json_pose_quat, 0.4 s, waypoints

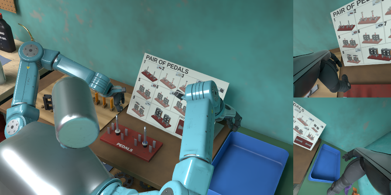R 422 -340 361, 0 0 -100, 97 -26 0, 96, tips 15 -12 123, 21 106 124, 4 106 125. L 539 181 113, 13 -26 -96, -81 -59 5, 17, tips 17 -24 107, 18 -69 108, 6 -43 74. Base. Camera -293 -671 1067, 61 52 -60, 66 -75 1
{"right": {"position": [0.422, -0.340, 0.361], "rotation": [0.001, -0.793, -0.609, -0.001], "gripper": 0.096, "thumb": [0.015, -0.012, 0.123], "index": [0.021, 0.106, 0.124], "middle": [0.004, 0.106, 0.125]}, "left": {"position": [0.539, 0.181, 0.113], "rotation": [0.089, 0.883, -0.446, 0.117], "gripper": 0.017, "thumb": [0.017, -0.024, 0.107], "index": [0.018, -0.069, 0.108], "middle": [0.006, -0.043, 0.074]}, "base": [0.000, 0.000, 0.000]}

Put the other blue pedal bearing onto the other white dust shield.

{"left": {"position": [0.531, 0.315, 0.080], "rotation": [0.040, 0.965, -0.247, 0.080], "index": [0.018, -0.070, 0.108], "middle": [0.006, -0.043, 0.073]}}
